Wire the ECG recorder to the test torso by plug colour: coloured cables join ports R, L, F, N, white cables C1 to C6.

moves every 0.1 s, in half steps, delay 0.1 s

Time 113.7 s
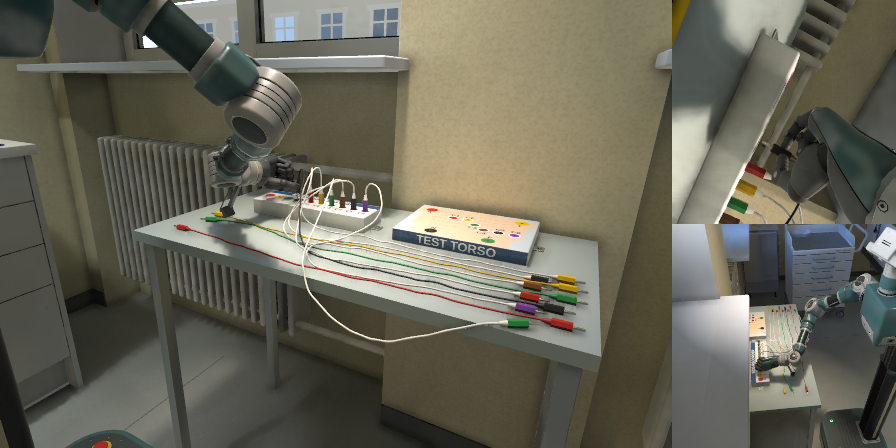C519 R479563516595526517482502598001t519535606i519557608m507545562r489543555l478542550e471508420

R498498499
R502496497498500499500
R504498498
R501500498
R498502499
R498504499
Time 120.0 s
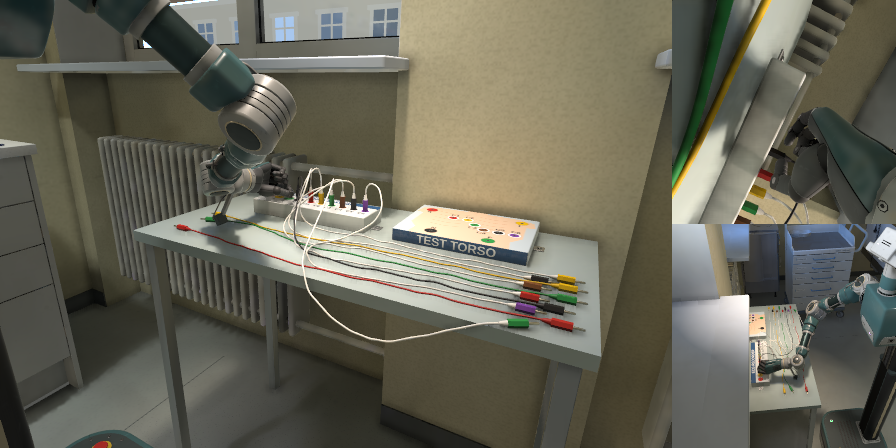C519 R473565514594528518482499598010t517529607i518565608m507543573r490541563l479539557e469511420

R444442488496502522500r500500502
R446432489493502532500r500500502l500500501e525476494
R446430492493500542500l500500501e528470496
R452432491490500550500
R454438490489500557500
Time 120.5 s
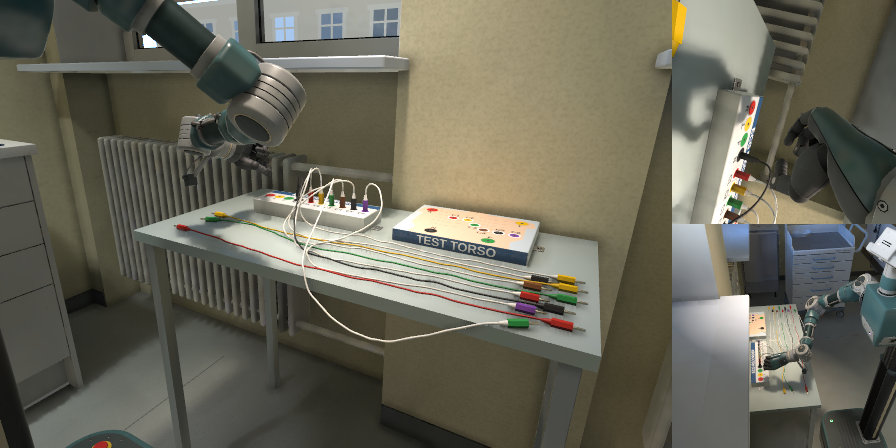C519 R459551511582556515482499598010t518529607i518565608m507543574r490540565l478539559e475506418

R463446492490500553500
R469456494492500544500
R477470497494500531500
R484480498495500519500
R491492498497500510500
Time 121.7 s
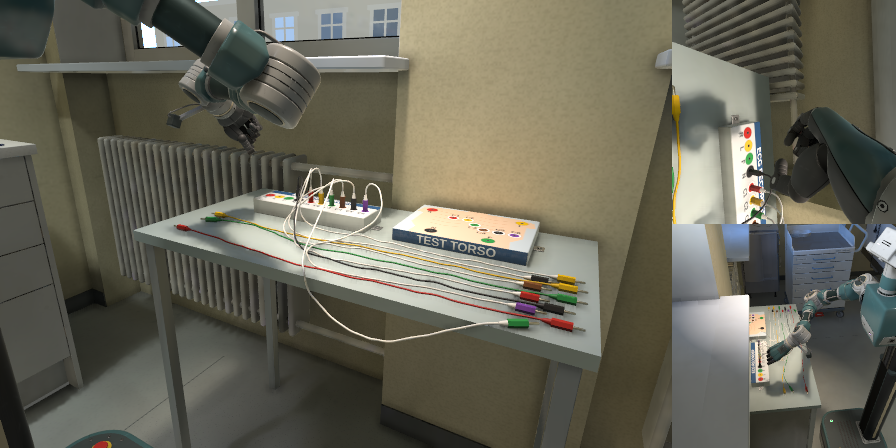C519 R452542510556582511482499598010t518529607i518565608m507543574r490541566l478539559e479500415

R512508501509496502500
R514512501512494501500
R517512501514492501500
R518514499517488501500
R519516495519484502500
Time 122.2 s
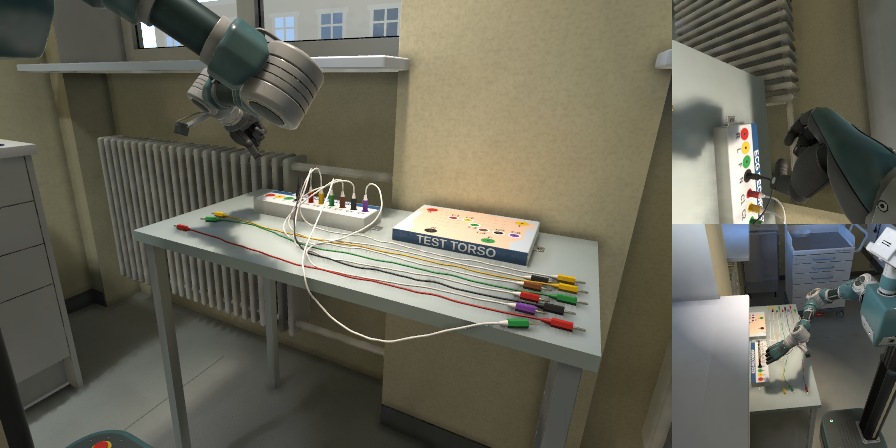C519 R455544511555581520478491597010t518529607i518565608m507543574r490541566l478539559e480500410

R520518487519480502500
R519520479517478501500
R515522471514474501500
R509526462513468500500
R505530451508464499500
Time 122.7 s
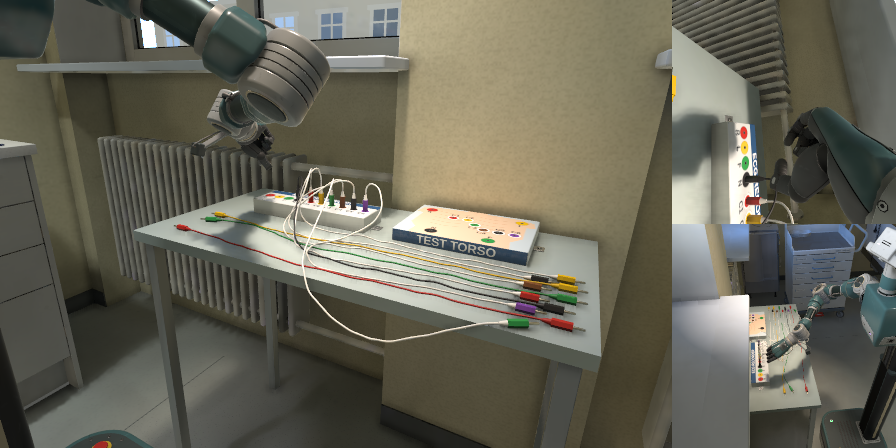C519 R460549508549577541462477589010t518529607i518565608m507543574r490541566l478539559e483497396

R499534436504460501500
R492538421499456502500
R486542403493452502500
R482544388486450505500
R480546371481448505500e506446446
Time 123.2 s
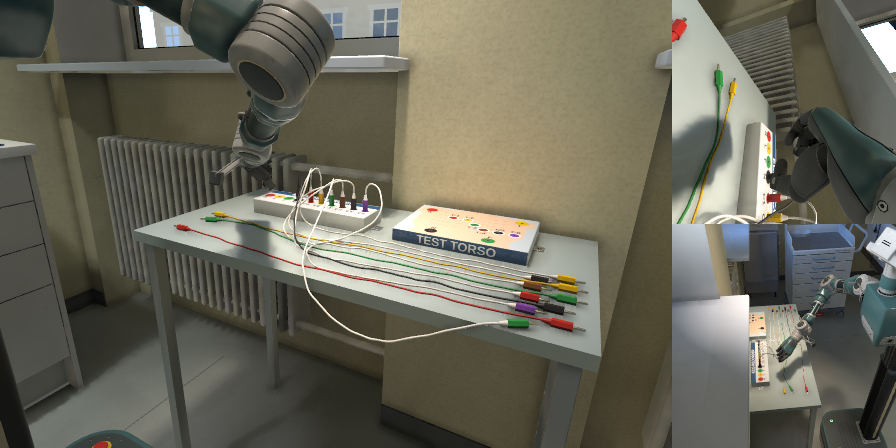C519 R458559489528577557430475567010t518529607i518565608m507543574r490541566l478539559e485486377

R482546355472448507500e503444450
R484546339467448507500e501444453
R490536329461448508500e502442461
R494526320457450510500e501442466
R505516315453454509500e500442470
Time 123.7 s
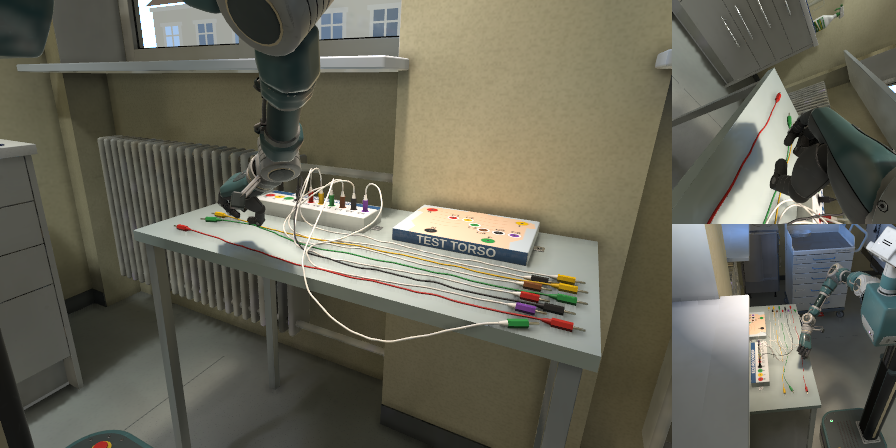C519 R454570450499591541408483536010t518529607i518565608m507543574r490541566l478539559e485472365

R531506325453454502500e500444477
R558498338455454493500e499450482
R577490350454456488500
R580482359455460486500
R577472373457466487500
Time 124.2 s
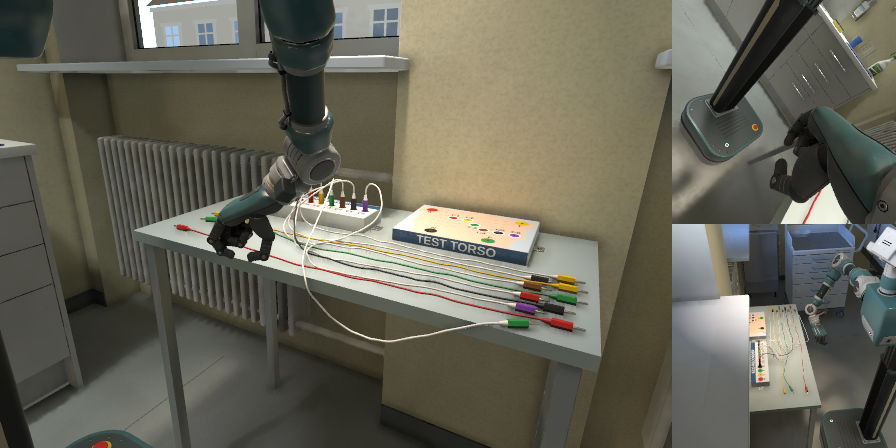C519 R463571410492600505400492506010t518529607i518565608m507543574r490540566l479539559e485461361

R571466388458470488500
R563464405463476489500
R555466424469482491500
R544470443475486493500
R529476459481490495500
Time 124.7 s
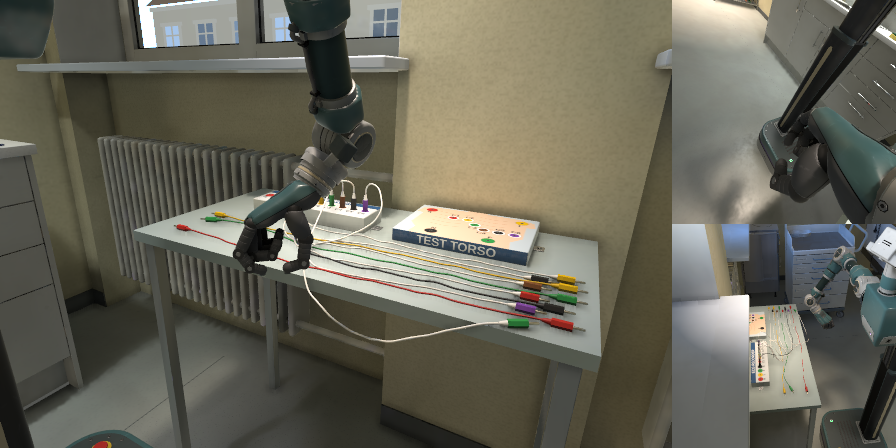C519 R483562380505595470402499482010t518529607i518565608m507543574r490540566l479539559e485451360

R515484477488494496500
R506492489
hold
hold
hold
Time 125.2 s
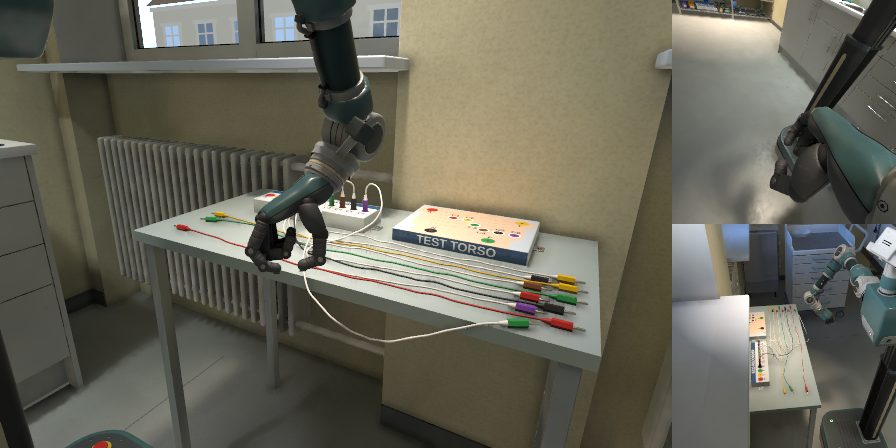C519 R486559375508593464402500479010t518529607i518565608m507543574r490540566l479539559e485450360

hold
hold
R496500502
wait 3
B500499500
B500496502
B500492504
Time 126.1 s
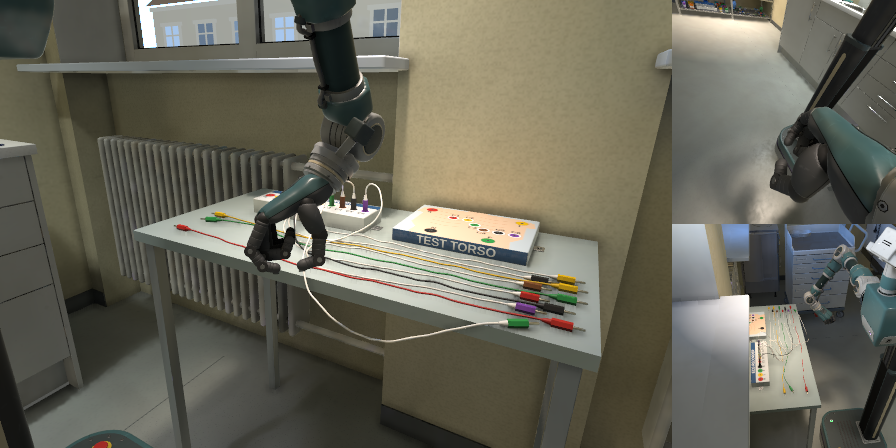C519 R486559376508593464402500478010t518529607i518565608m507543574r490540566l479539559e485450360

B500487507
B501481510
B501476513
B501472515
B501469516
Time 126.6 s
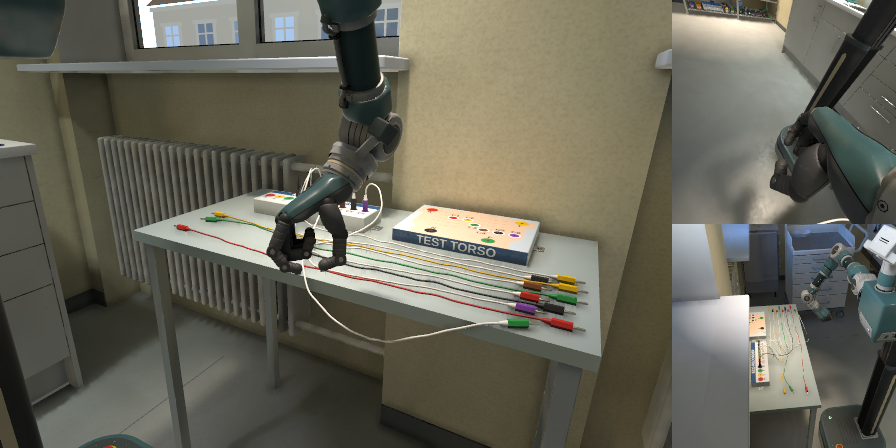C519 R496559375509593464403500475010t518529607i518565608m507543574r490540566l479539559e496450360

B502465518
B502461521
B502458523
B502455524
B502453525
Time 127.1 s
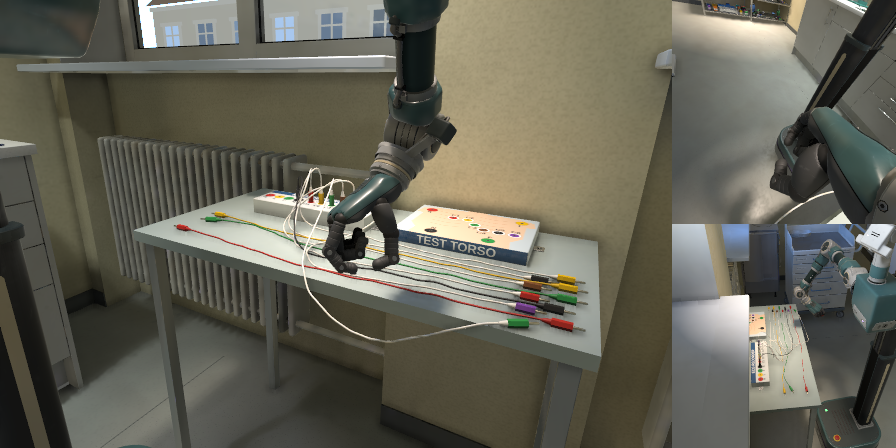C519 R516559376512593465405500468010t518529607i518565608m507543574r490540566l479539559e516450361

B502451526
B503450527
B503449527
B503448528
B502448528
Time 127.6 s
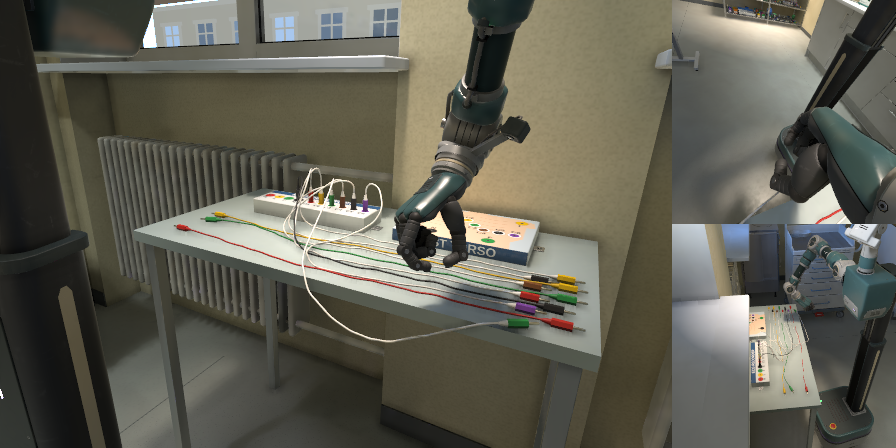C519 R541559380515593466409500459010t518529607i518565608m507543574r490540566l479539559e543450365

B503448528
B503450527
R497498500498500499500 B503451526
B502453525
B502455524
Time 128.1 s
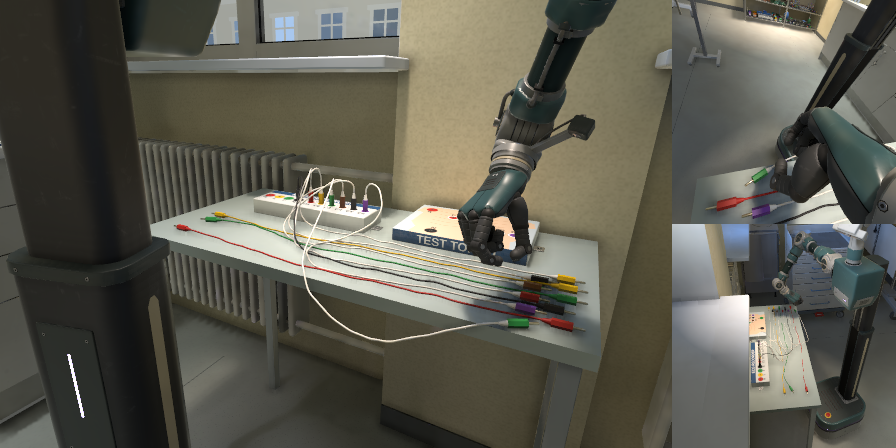C519 R566559385518593467413500451010t518529607i518565608m507543574r490540566l479539559e569450371

B502458523
B502461521
B501464519
B501468517
B501472515
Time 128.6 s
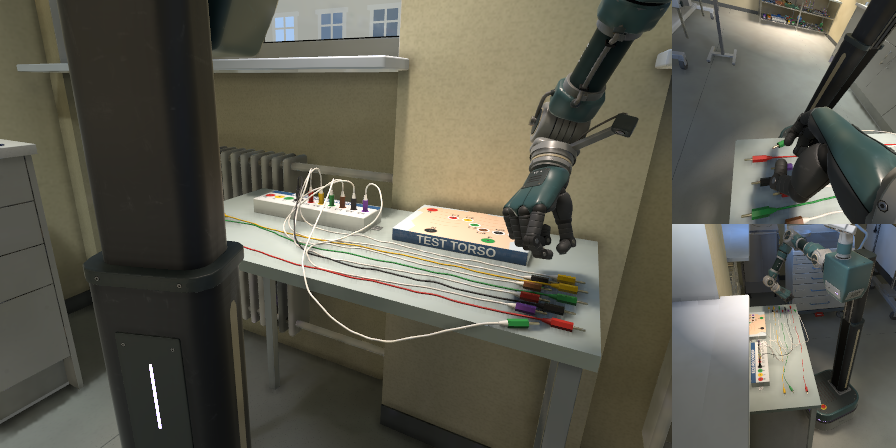C519 R584559391521593469417500445010t518529607i518565608m507543574r490540566l479539559e588450377

B501476513
B501481510
B500486508
B500491505
hold
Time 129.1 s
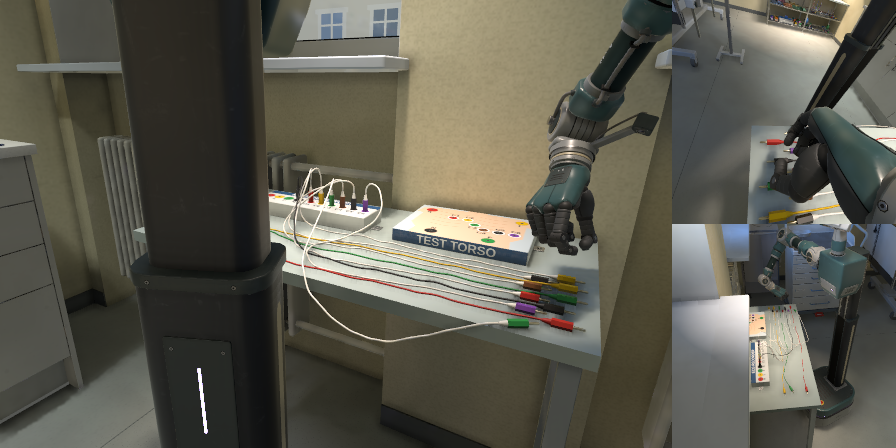C519 R592559394522593469419500442010t518529607i518565608m507543574r490540566l479539559e597450380

hold
hold
hold
hold
R496504495
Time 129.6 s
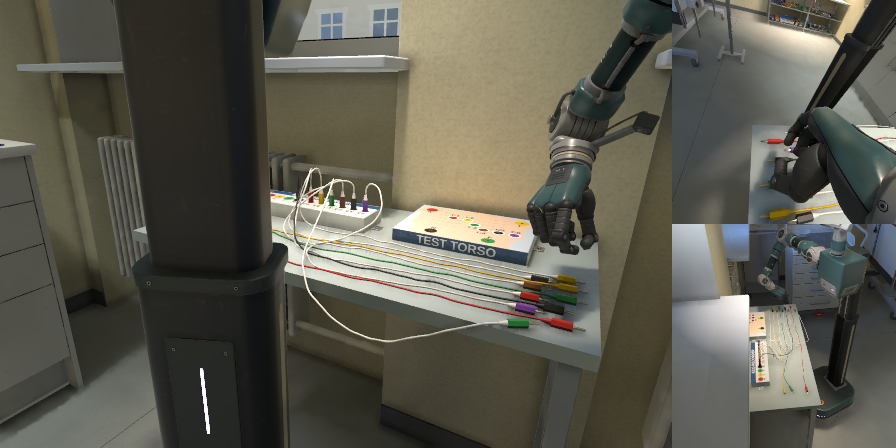C519 R593559394522593469419500442010t518529607i518565608m507543574r490540566l479539559e597450380

R492510491
R485520486
R480528480
R475538473
R470546470
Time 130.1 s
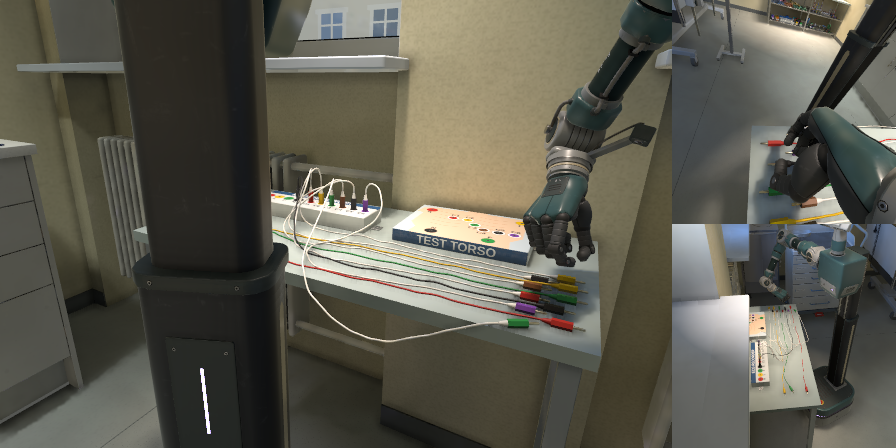C519 R589565391522593469419500442010t518529607i518565608m507543574r490540566l479539559e598453380

R470550467
R470548467500502500500
R473542469
R475536476
R483524482
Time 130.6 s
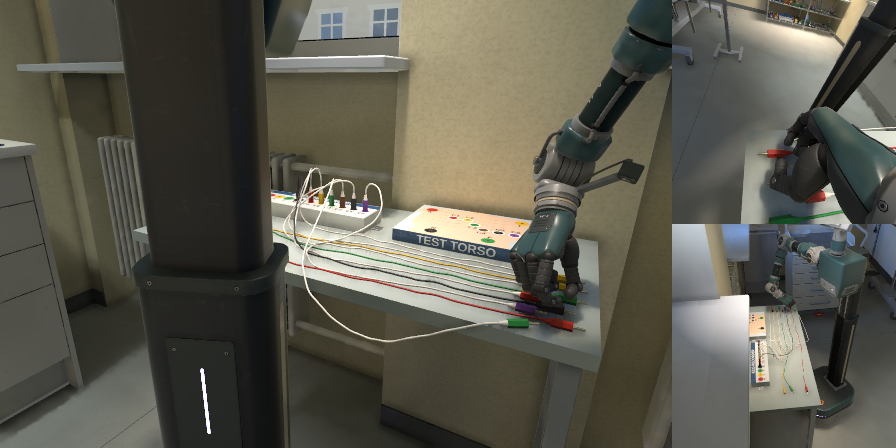C519 R583576383522593469418500443010t518529607i518565608m507543574r490540566l479539559e597461380

R488516489
hold
R496502499
hold
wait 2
R498506499
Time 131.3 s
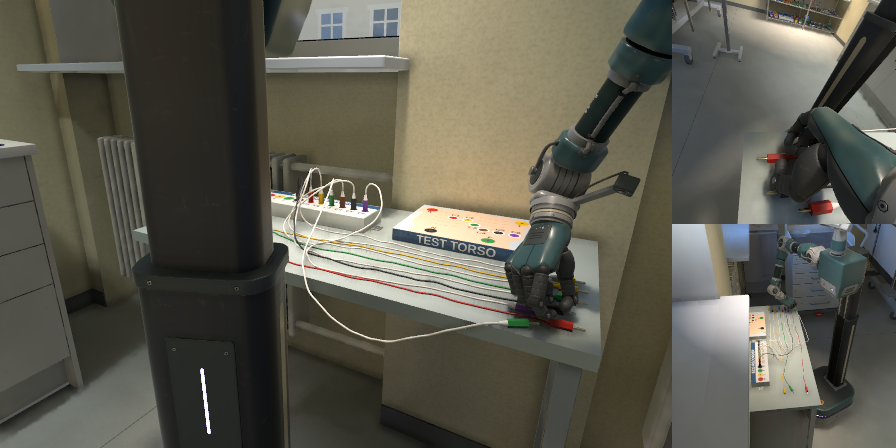C519 R582578382522593469418500443010t518529607i518565608m507543574r490540566l479539559e597463380

R498514499503500500500
R498520499
R498518499
R497514500
R497510500
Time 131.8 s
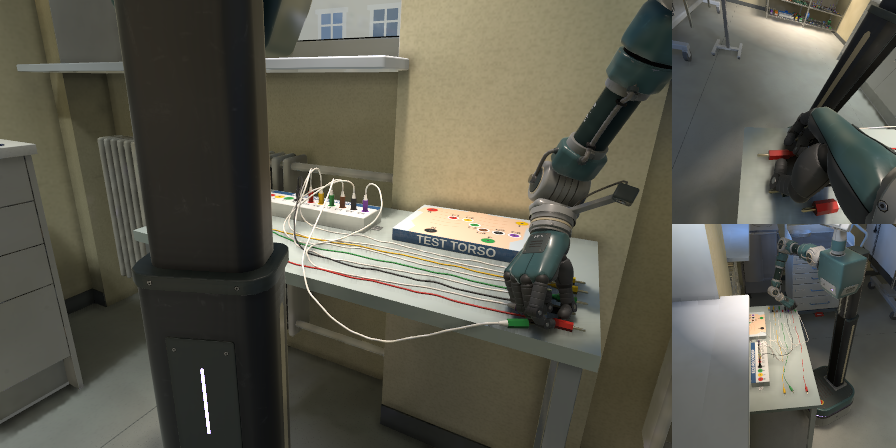C519 R582582382522593470418501443010t518529607i518565608m507543574r490540566l479539559e597466380

hold
hold
hold
hold
hold
Rt499503500i500497500
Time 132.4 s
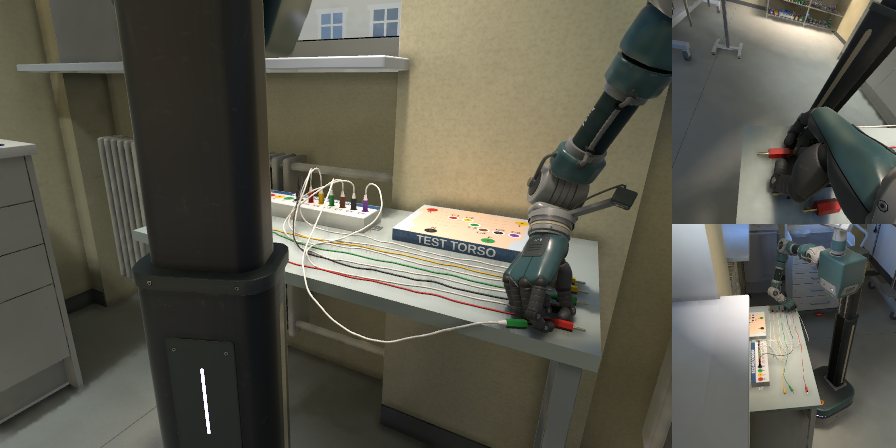C519 R581583382522593470418500443010t518529607i518565608m507543574r490540566l479539559e596467380

Rt500505500i501495500
R498500499i501495500
Ri500495500
Rt500498499i500499499
Rt500505496i501494496m500500499r500500499l500501499
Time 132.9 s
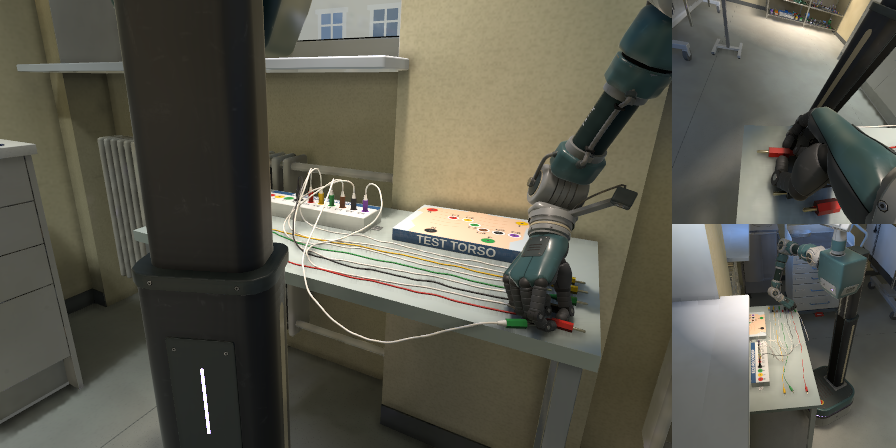C519 R581583382522593470418500443004t518532607i518560608m507543574r490540566l479539559e596467380

Rt501513493i502488493m500500497r500500497l501500497
Rt502517491i503485491l501501497
Rm500500497r500500497
Rt501513494i502487494m500500497r500500497l501501498
Rt500508496i501491496m500500497l500500498
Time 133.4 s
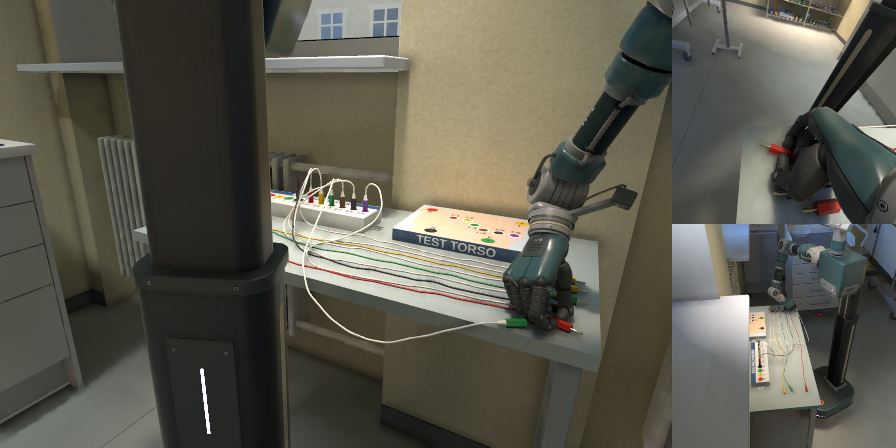C519 R581583382522593470418500443000t518535606i522558607m507543569r490541561l479540556e596467380

Rm500500497r500501497l500500498
Rt502511494i498490495m500500497l500500498
Rt502513493i502488494m500500497r500501497l500501498
Rt502515492i502487493m500500497l500501498
Rt502517490i500485491m500501498r500501498l500501498
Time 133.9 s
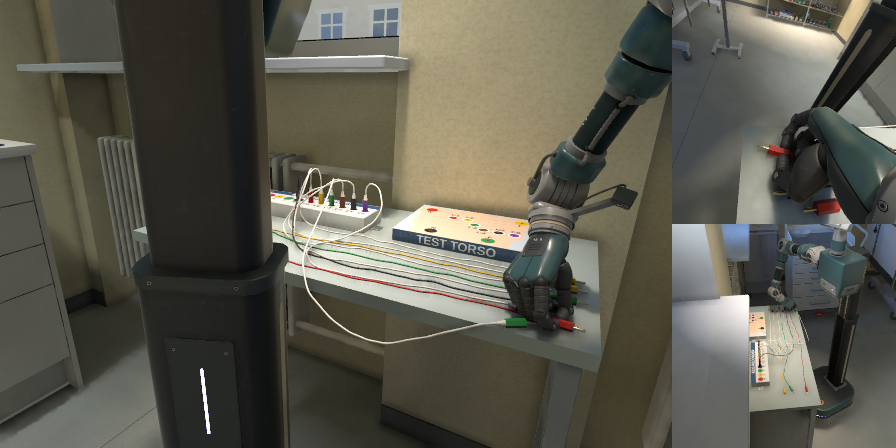C519 R582583382522593470418500443000t518535606i522557607m507543564r490542557l478541552e597467380

R498500499i500484490
R497496500i502484490m500501499r500501499l500501499
R496488505t503517490
R493474515505500504500t502515492i503486491
R490462530511502508500t501510495i502489493m500501499r500501499
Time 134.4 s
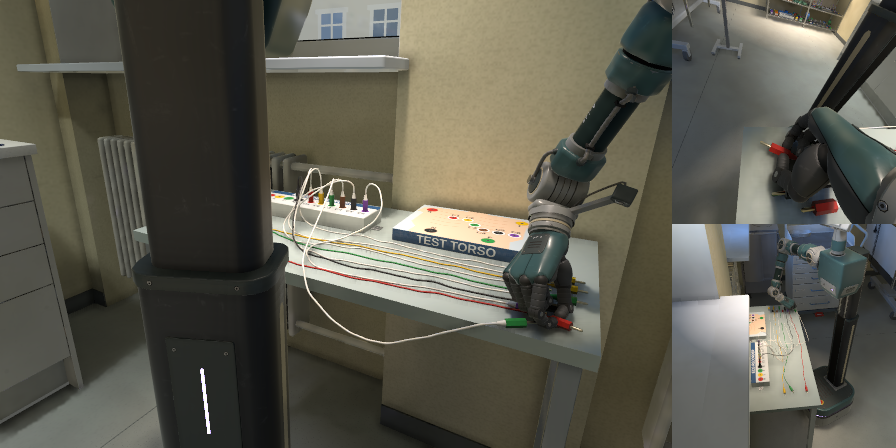C519 R581581383521593471418500443000t518536605i518557608m507545563r490543556l478542551e597465380

R485452556523502515500t501505497i502493495
R481448581534504521500t501506497i502492495
R479448610547506531500
R477452629555506537500t500509495i501490494
R478456641561508539500t501511494i502489493
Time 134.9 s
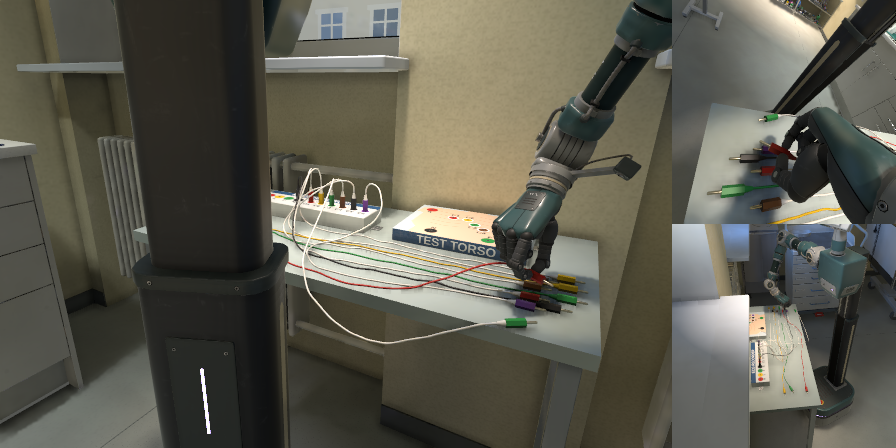C519 R576569406500600502416501445001t519535605i518557608m507546562r490543555l478542551e598452380

R478460644562510537500t501513493i503487491
R478466647559512532500t501515492i503485490
R476472647557516528500t501516491i501484489
R473482651551522522500
R475490652548526516500
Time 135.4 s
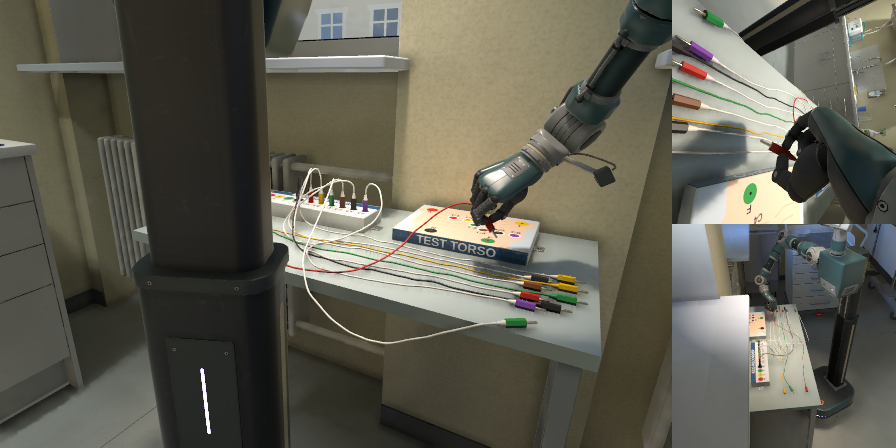C519 R570560445479584550410503457001t519536605i519557608m507546562r490543555l478542551e598457381

R472494655546528515500i503484488
R472496655545530514500
R472498652543532513500
R472500649543530510500
R472504635538528509500
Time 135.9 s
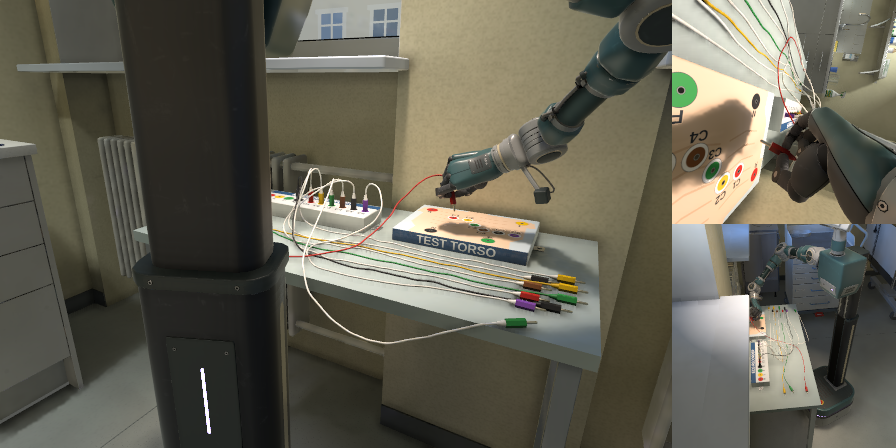C519 R565558485487557581402504482001t519536605i519557608m507546562r490543555l478542551e594479388

R476510617534526508500e462592539
R482516587525520507500
R487518560519516505500
R492516534510510503500
R493512515506506502500t501512494i503487491
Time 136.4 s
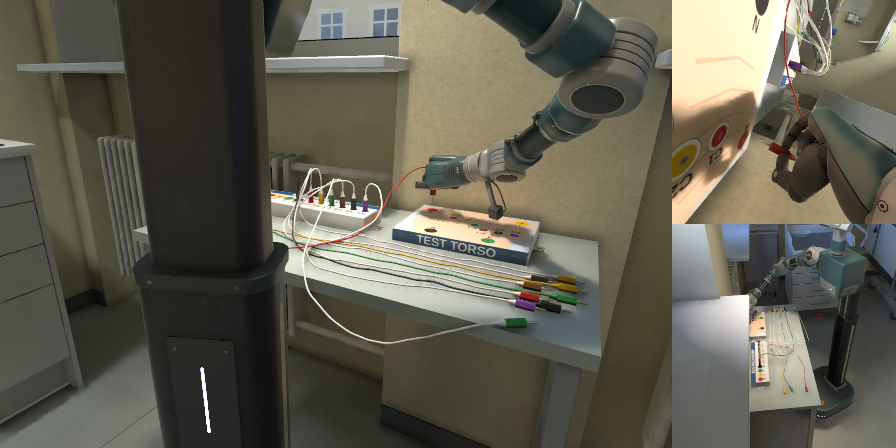C519 R562561506499539592400500498001t519536605i519557608m507546562r490543555l478542551e586496395

R496504505t500507497i502491494
Rt500505498i502492495
R497500498
hold
hold
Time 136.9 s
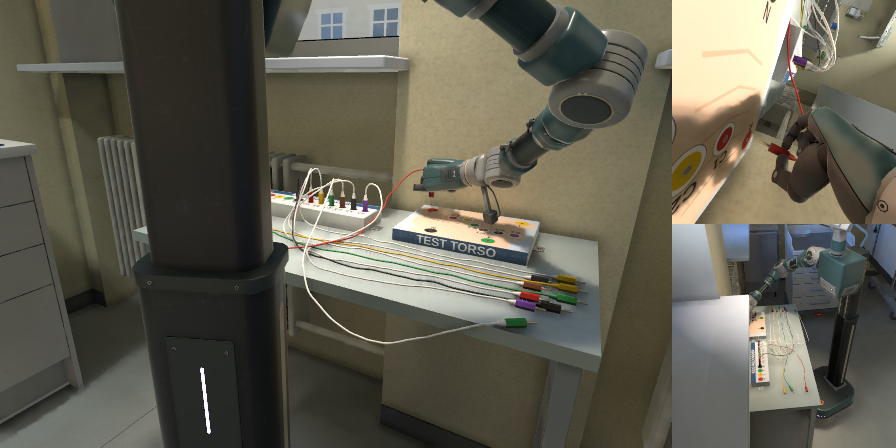C519 R562562507500538592400500499002t519535606i519557607m507546562r490543555l478542551e585497396

R500506500494500498500
R503512502490500497500
R505514504487500497500
R503514502490500497500
R500512500494500498500
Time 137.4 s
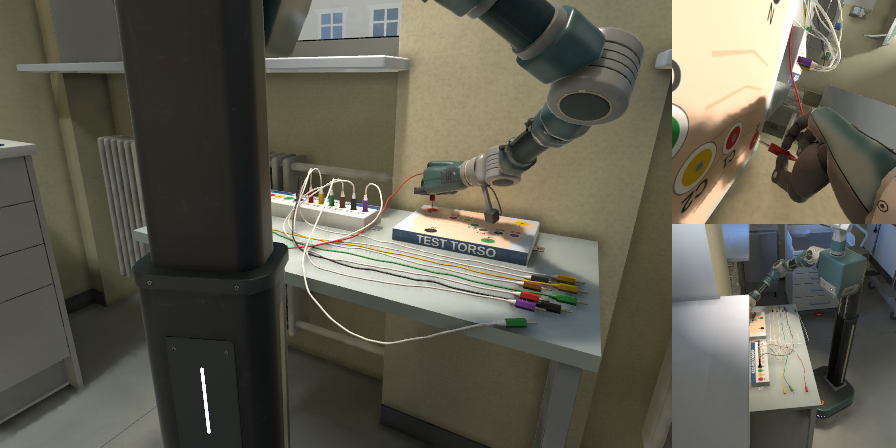C519 R563565508500545589400502499002t519535606i519557607m507546562r490543555l478542551e586496398

R497512498
R496508495
R499504492
R498502489
R498504486t500507497i501492495m500499501
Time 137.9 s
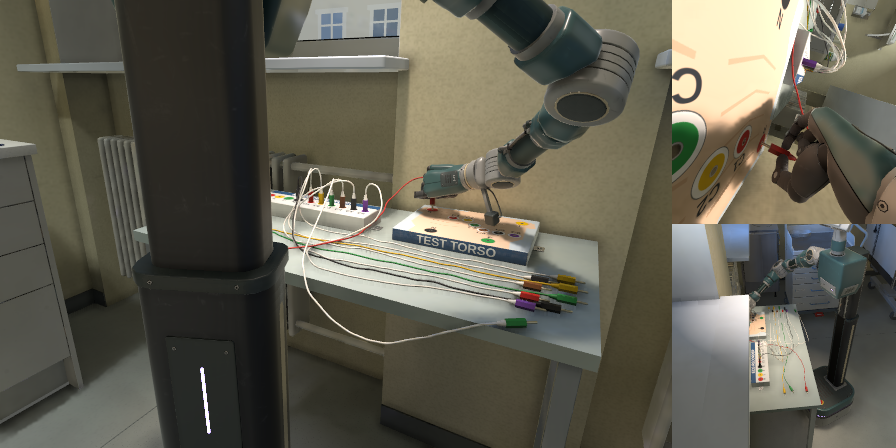C519 R562567507500545589400502499002t518534606i519557607m507546562r490543555l478542551e585497398

R498504486t501510495i501490494
R500502487t502512494i502489493
Rt503514492i503487491
Rt503516491i503486490
Rt503518489i503484489
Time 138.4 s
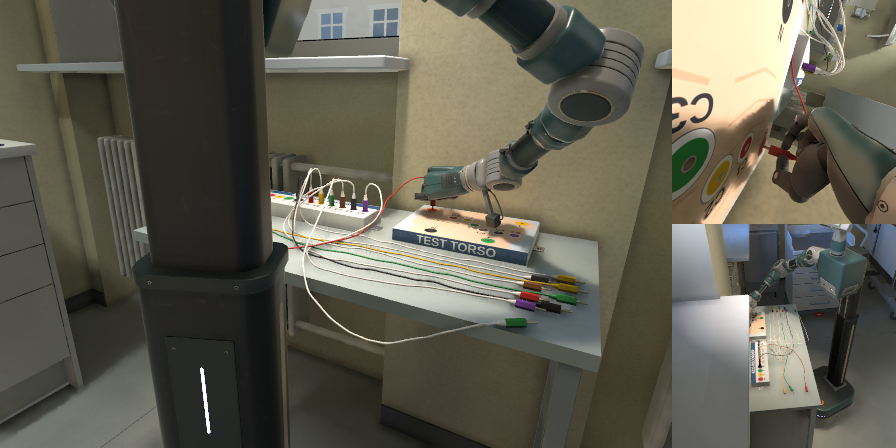C519 R563568505500545589400502499002t517534607i519557607m507545563r490543555l478542551e585497397

hold
hold
R497504498498500499500t504522485i505481485
R497508498t504523484i505480484
R497514498498500496500t504526483i505478484
R498518496
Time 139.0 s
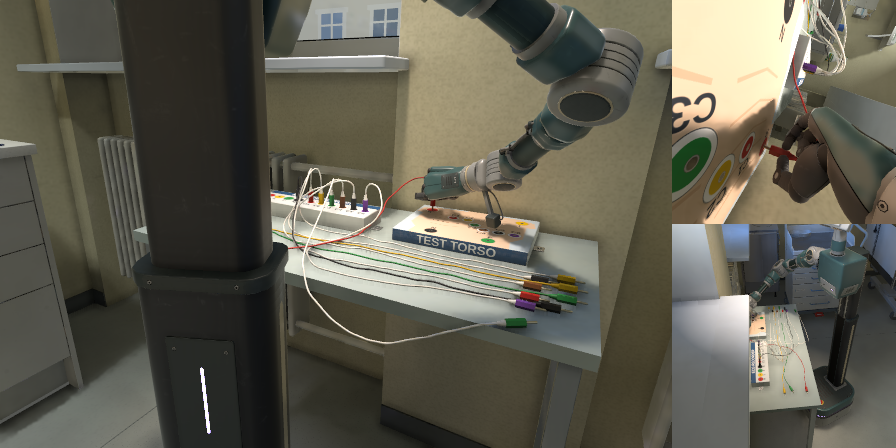C519 R562568505501546589400502499002t517534607i519557607m507545563r490543555l478542551e585497398

R501518496
R502522494
R502526494
R502524494t507525481
R500520493
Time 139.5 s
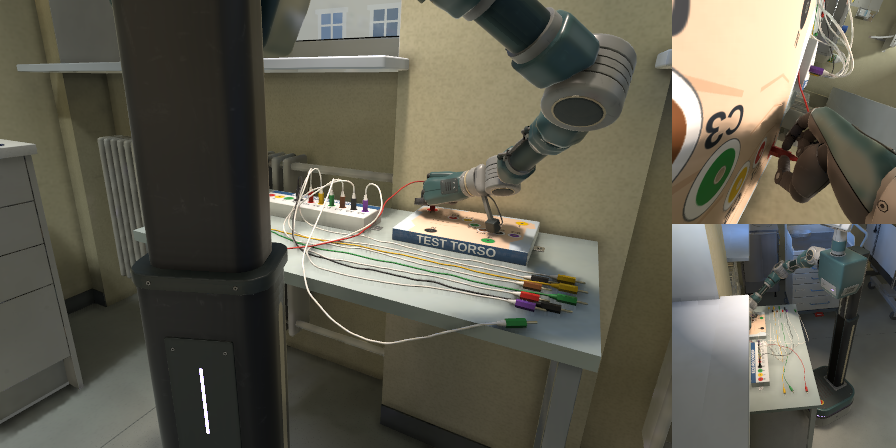C519 R563571505501546589400503499001t515535607i518557607m507545563r490543555l478542551e584499398

hold
hold
R499500502500500500500
hold
hold
hold
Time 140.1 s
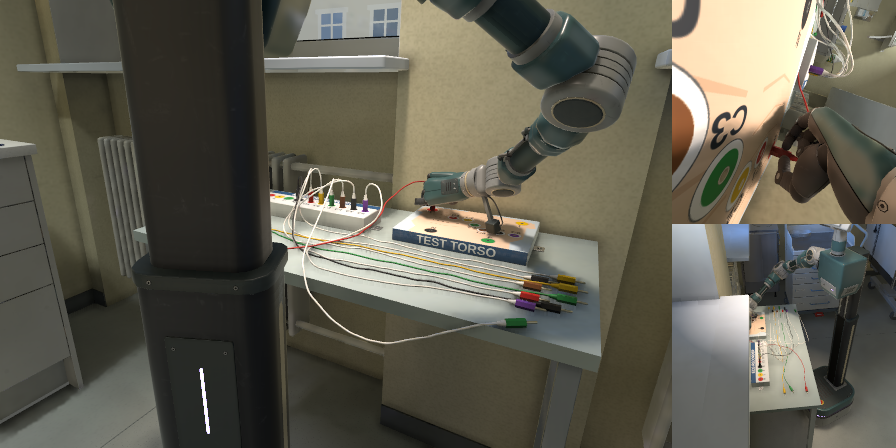C519 R563571505501546589400503499001t515535607i519557607m507545563r490543555l478542551e584499398

R497498498
R498498499500500500500
hold
hold
R498508496t504519488i503483489
R499516494498500499500t501506497i501494497
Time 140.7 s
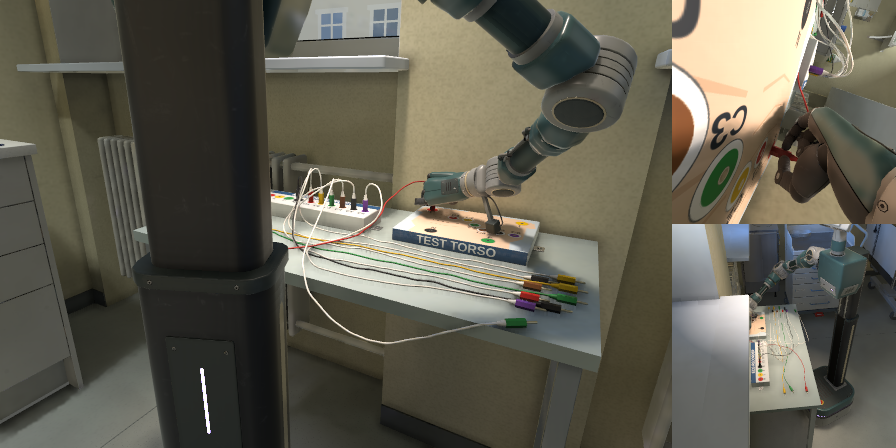C519 R563571505500545589400503499001t515535607i519557608m507545563r490543555l478542551e584499398

Rt500499500i500501500
R500512497t501498500
R498498499t501497500i500502499
R498490499501500498500t500497500i499503500
R497488498t501495500i499506500m500499502r500499502l500499501
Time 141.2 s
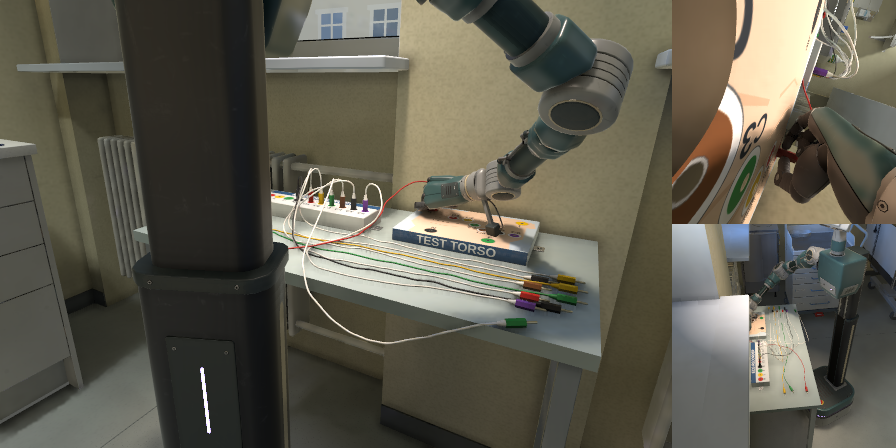C519 R563573504501546589400503499004t515532607i519559607m507545563r490543555l478542551e584499398

R495488494503500500500m500499506r500498504l500499503
R497486485t502498500m500498507r500497505l501497504
R498484473498498499500m500500506r500499506l501498505
R499474459494494495500m499500505l501500502
R500464444486490492500t501501499r500501503l500500502
